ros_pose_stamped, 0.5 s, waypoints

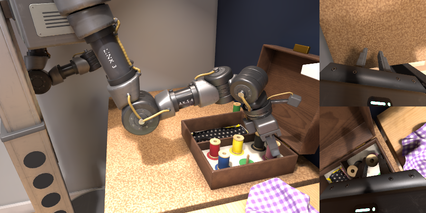R 457 -537 75, 32 -26 -91, -63 -77 0, 29. L 304 127 72, 18 -16 -97, -67 -74 0, 31. Camera -60 -784 461, 47 76 -44, 83 -55 -6
right_pose: {position: {x: 0.4569, y: -0.5373, z: 0.0746}, orientation: {x: 0.921, y: -0.329, z: 0.198, w: 0.072}}
right_gripper: {position: 0.0290}
left_pose: {position: {x: 0.3044, y: 0.1269, z: 0.0721}, orientation: {x: 0.927, y: -0.355, z: 0.114, w: 0.044}}
left_gripper: {position: 0.0308}

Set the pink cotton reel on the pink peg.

right_pose: {position: {x: 0.4568, y: -0.5365, z: 0.0710}, orientation: {x: 0.920, y: -0.329, z: 0.198, w: 0.073}}
right_gripper: {position: 0.0003}
left_pose: {position: {x: 0.3044, y: 0.1268, z: 0.0721}, orientation: {x: 0.927, y: -0.355, z: 0.114, w: 0.043}}
